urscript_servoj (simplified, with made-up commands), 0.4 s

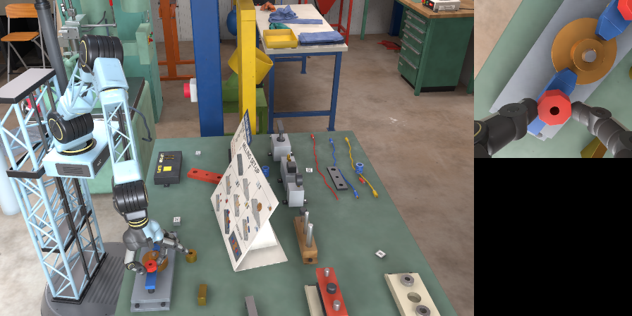R joints 32 40 -22 100 25 45 -113, 524 -504 98, 5 4 -100, 71 70 6, 33, tips 0 -28 175, 30 114 165, 0 28 178, -30 114 165. Torso joints 557. Base. Camera 961 -1431 1103, -13 84 -53, 99 14 -2
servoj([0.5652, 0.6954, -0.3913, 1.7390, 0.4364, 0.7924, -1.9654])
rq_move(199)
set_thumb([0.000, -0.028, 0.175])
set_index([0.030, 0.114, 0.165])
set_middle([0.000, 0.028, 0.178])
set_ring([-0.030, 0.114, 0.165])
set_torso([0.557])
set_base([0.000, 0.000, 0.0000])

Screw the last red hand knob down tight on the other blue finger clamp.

servoj([0.4061, 0.7255, -0.5953, 1.7764, 0.6146, 0.7809, -1.2527])
rq_move(224)
set_thumb([0.000, -0.016, 0.171])
set_index([0.030, 0.101, 0.172])
set_middle([0.000, 0.008, 0.171])
set_ring([-0.030, 0.102, 0.174])
set_base([0.000, 0.000, 0.0002])
